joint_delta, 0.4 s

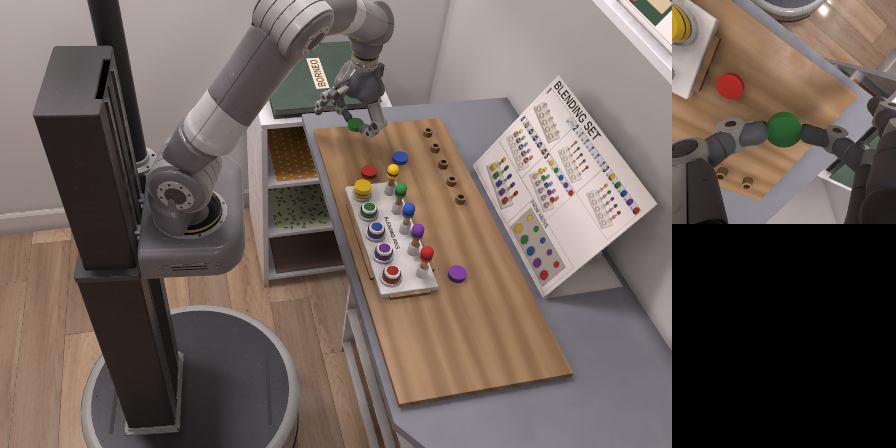R joints 14 27 62 112 -45 66 -84, 439 291 104, -1 3 -100, -59 80 3, 32, tips 0 -29 157, 30 100 173, 0 27 159, -30 100 173. Torso joints 694. Base. Camera 179 -943 1098, 13 67 -73, 99 -12 7

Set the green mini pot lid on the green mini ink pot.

R698420574565573495356485t500512495i500495503m500480491r500495503 B500500500
